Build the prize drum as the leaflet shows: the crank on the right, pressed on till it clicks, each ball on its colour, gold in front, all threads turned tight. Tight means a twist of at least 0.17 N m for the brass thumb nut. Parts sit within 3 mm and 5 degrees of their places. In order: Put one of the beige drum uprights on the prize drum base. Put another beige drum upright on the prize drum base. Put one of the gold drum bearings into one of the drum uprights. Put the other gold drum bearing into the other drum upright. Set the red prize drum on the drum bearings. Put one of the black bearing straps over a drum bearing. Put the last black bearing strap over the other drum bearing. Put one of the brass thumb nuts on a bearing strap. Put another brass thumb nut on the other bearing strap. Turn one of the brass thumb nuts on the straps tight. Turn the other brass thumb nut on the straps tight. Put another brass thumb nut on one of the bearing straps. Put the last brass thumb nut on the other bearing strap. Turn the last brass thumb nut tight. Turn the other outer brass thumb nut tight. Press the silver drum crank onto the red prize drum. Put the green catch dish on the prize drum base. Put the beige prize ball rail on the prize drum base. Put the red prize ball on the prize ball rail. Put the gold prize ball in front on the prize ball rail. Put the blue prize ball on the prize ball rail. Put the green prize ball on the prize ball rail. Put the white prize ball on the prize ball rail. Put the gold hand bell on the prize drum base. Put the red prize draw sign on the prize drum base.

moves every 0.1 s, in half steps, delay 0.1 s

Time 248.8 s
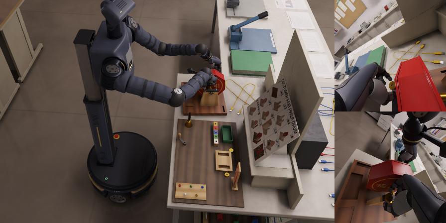C546 R563834630500600499537501593017t515525624i515570626m506545572r490540565l478539559e511772542 L578834668501600499410500457016t516475624i515431625m507457573r490459564l479461558e491813701

R500500500500452500500m500500501r500500501 L499500498501454504500
Rm500499501 L499500498501482502500r500500501l500500501
R498498501 L498500501
Rm500499501
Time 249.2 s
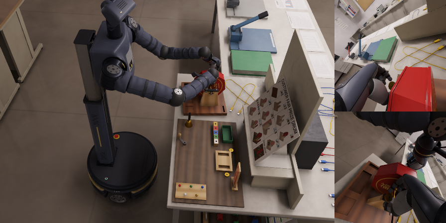C546 R563834630500600500510501599016t515525624i515569626m506544573r490540566l478539559e511776548 L579834668500600499425500434016t516475624i515431625m507457574r490459565l479461560e495813692

Rm500500501
hold
hold
R502500499
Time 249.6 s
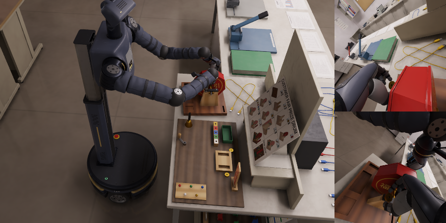C546 R563834630500600499511501599016t515525624i515569626m506543574r490540566l478539559e511775547 L578834668500600500424500435016t516475624i515431625m507457574r490460566l479461560e495813692

R502500499
hold
hold
R502500499t500505500i501493500 Lt500496500i500504500
